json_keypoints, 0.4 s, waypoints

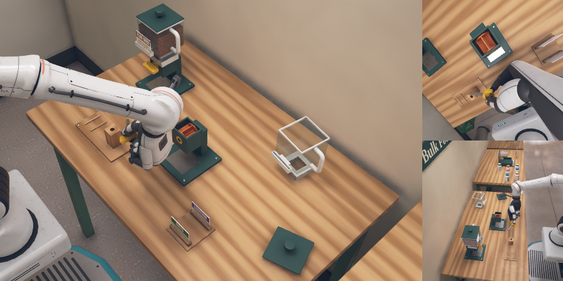R 452 -24 144, -21 85 -48, 27 -42 -86, 0, tips 21 52 176, 24 82 178, 9 63 89, -14 60 80, -31 60 72. Base. Camera 14 -847 1169, 44 49 -75, 76 -65 1
{"arm": {"points": [476.9, -125.7, 201.5, 449.4, -19.3, 152.2, 454.8, -27.8, 134.9], "thumb": [21.4, 52.5, 176.2], "index": [23.8, 81.8, 177.7], "middle": [8.8, 63.2, 89.2], "ring": [-14.5, 60.0, 79.7], "little": [-31.4, 59.8, 72.2]}, "base": [0.0, 0.0, 0.000]}

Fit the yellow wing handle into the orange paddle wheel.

{"arm": {"points": [436.6, -172.4, 149.0, 447.0, -52.7, 140.7, 448.3, -55.9, 121.0], "thumb": [23.5, 69.2, 170.8], "index": [25.9, 65.2, 171.8], "middle": [8.8, 63.2, 89.1], "ring": [-14.8, 60.3, 79.6], "little": [-30.8, 59.7, 72.0]}}
